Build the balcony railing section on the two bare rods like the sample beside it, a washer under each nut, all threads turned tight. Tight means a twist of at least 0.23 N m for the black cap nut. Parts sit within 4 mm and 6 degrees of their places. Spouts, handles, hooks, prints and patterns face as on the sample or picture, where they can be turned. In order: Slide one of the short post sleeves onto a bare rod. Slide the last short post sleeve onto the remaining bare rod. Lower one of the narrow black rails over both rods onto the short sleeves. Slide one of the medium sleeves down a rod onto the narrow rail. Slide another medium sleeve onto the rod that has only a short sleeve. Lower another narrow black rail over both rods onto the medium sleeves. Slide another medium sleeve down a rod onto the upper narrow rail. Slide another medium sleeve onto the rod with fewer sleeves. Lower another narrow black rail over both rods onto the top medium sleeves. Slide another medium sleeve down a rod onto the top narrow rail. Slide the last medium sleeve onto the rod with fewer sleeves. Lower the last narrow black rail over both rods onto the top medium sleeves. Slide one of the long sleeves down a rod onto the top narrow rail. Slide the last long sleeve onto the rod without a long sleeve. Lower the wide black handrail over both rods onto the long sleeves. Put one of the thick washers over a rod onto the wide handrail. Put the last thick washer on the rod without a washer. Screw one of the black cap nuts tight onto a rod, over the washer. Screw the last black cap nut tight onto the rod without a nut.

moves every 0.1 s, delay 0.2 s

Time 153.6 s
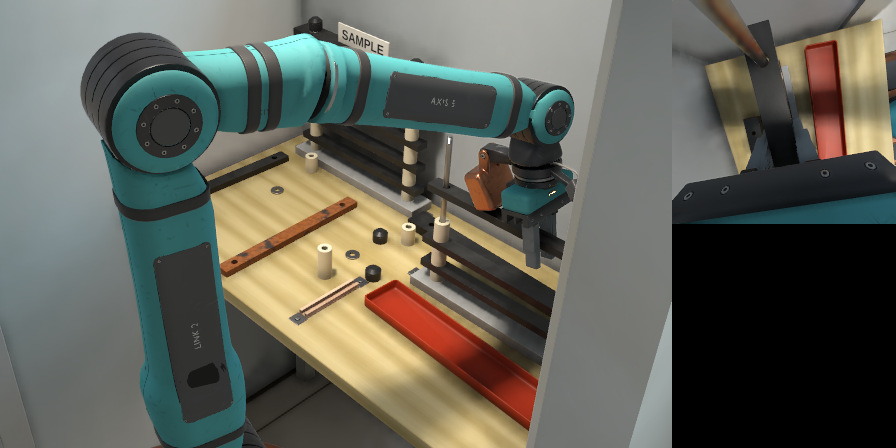C535 R577701504514598484427499432025

R499517500500499500521
R499508500
hold
hold
hold
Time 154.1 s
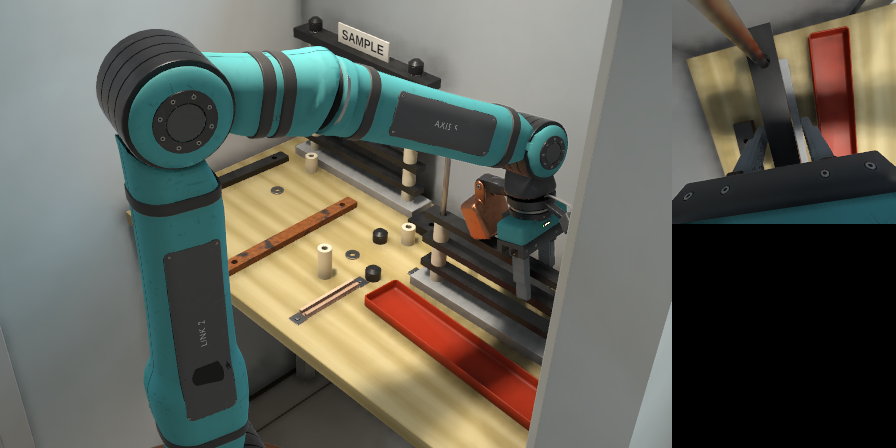C535 R577711504514598484427499432046

hold
R499494499
R499489499
R499481499
R499478500
R498480498502500498500
R496483497503500496500
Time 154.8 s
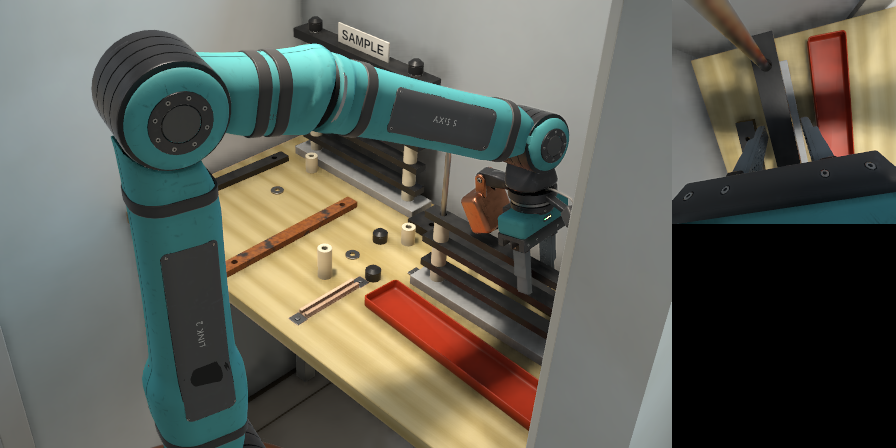C535 R577707504514598484427499431046

R492480496
R488473497501499498500
R477465499500495499500
R463461501498490499500
R449469508497486498500
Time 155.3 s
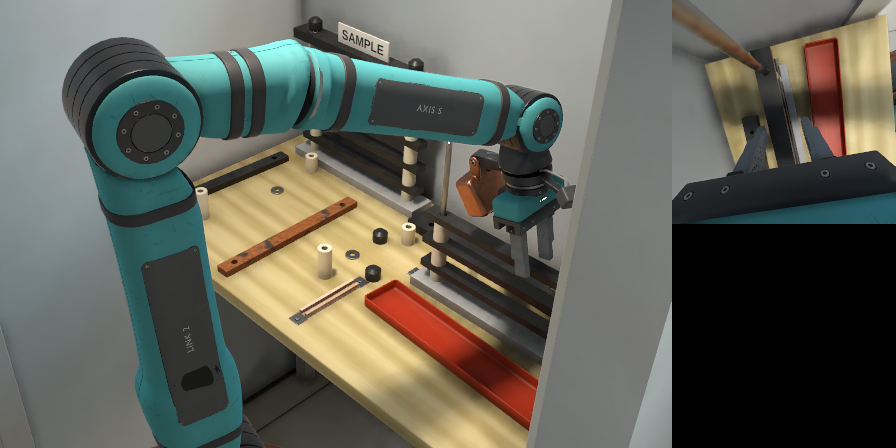C535 R574698503518598487428504431046

R442481515497484498500
R440495523498484498500
R441503529498485499494
R444510536498487499500
R449514541498487499500
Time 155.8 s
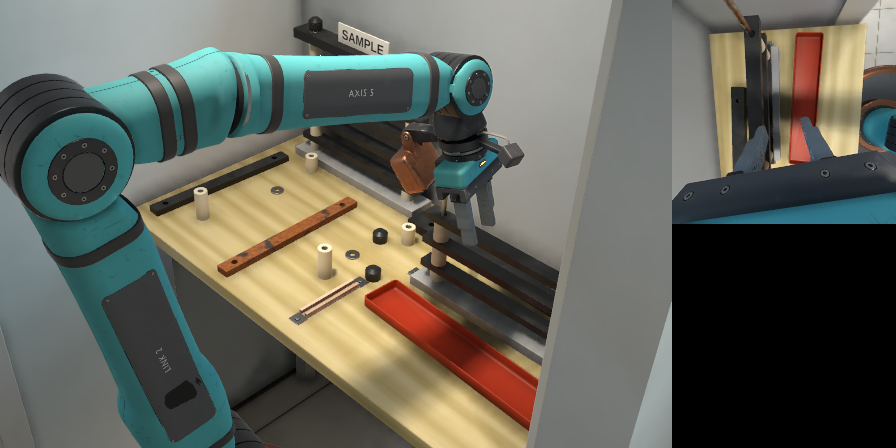C535 R551688509524596488445503417046

R456518547499488499500
R463521552499488499500
R472524557499488499500
R481526560499488498500
R492528561499488498500
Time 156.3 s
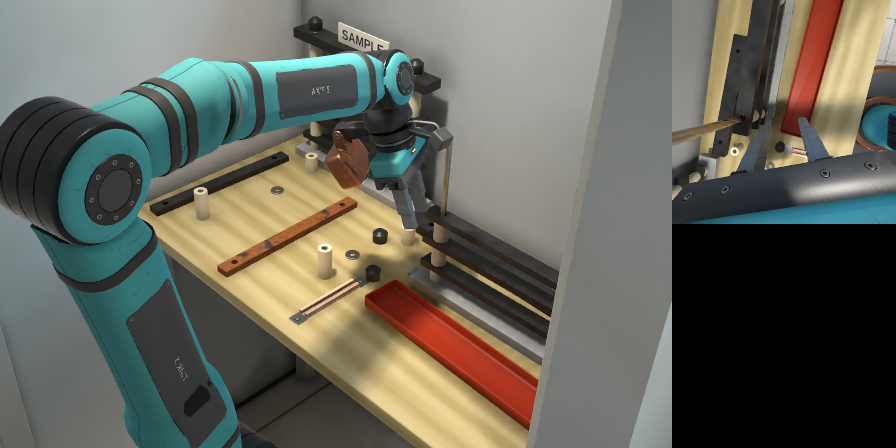C535 R531695529528595489461501408040

R500529562499489498500
R506531561499489498500
R511533559500490498500
R513534553500491498500
R514534545500492498500
